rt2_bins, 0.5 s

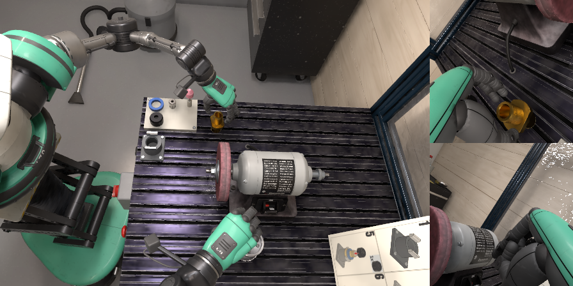R 649 -54 229, 32 63 -71, 42 58 70, 0, tips 21 44 80, 18 48 125, 6 44 75, -10 40 66, -22 39 60. L 547 276 87, -1 1 -100, -98 20 1, 49, tips 15 -15 125, 23 -79 126, 7 -78 126, -10 -41 66, -21 -39 59. Base. Camera 570 -249 893, -2 47 -88, 98 19 8

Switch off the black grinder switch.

0 128 128 128 128 128 128 255 128 128 128 128 128 128 128 128 128 128 128 128 128 128 128 127 128 116 128 128 128 137 128 128 128 128 128 128 128 130 128 128 128 128 128 128 128 128 128 128
